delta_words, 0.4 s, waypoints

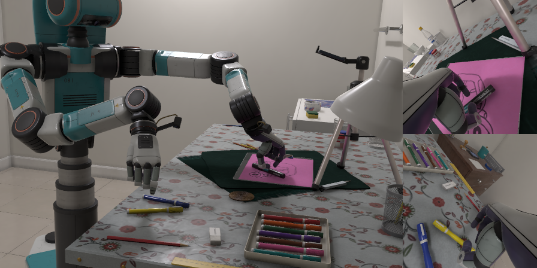R -104 366 972, 0 100 0, 17 0 -99, 13, tips 17 25 104, 17 70 105, 6 36 87, -9 31 78, -18 32 70. L 225 393 1279, 0 100 0, -82 0 -58, 1, tips 19 -32 105, 18 -63 105, 7 -32 70, -8 -29 64, -17 -31 57. Camera 1167, 1 22 97, 100 -4 0

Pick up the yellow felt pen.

R left 1 down 1 near 2 tipaway 0 close 1t500500500i500500500m500500500r500500499l501500500 L up 24 near 3 tipaway 0 open 12t499508499i499493500m500497514r499499506l500500508
